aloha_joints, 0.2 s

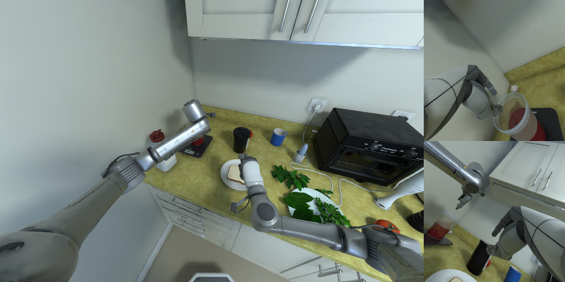R joints 23 45 -69 123 -61 -72 96, 545 -125 176, 84 8 -53, 53 5 85, 12, tips 15 31 134, 16 71 135, 7 47 80, -11 43 71. L joints 55 20 -45 82 -2 -77 63, 832 94 227, 40 10 -91, -90 -14 -41, 15, tips 15 -29 135, 16 -73 136, 7 -47 80, -11 -44 71. Torso joints 859. Base. Head 0 41. Camera 141 -1 655, 75 0 -66, 0 -100 0
[0.966, 0.357, -0.784, 1.425, -0.030, -1.340, 1.103, 0.15, 0.015, -0.029, 0.135, 0.016, -0.073, 0.136, 0.007, -0.047, 0.080, -0.011, -0.044, 0.071, 0.395, 0.790, -1.207, 2.147, -1.064, -1.256, 1.676, 0.12, 0.015, 0.031, 0.134, 0.016, 0.071, 0.135, 0.007, 0.047, 0.080, -0.011, 0.043, 0.071, 0.859, 0.000, 0.000, 0.000, 0.001, 0.721]

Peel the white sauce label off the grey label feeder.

[0.949, 0.383, -0.764, 1.590, -0.007, -1.452, 1.073, 0.15, 0.015, -0.028, 0.134, 0.016, -0.073, 0.136, 0.007, -0.047, 0.080, -0.011, -0.044, 0.071, 0.396, 0.790, -1.207, 2.149, -1.063, -1.257, 1.673, 0.12, 0.016, 0.030, 0.135, 0.017, 0.071, 0.136, 0.007, 0.047, 0.081, -0.011, 0.043, 0.072, 0.859, 0.000, 0.000, 0.000, 0.002, 0.721]
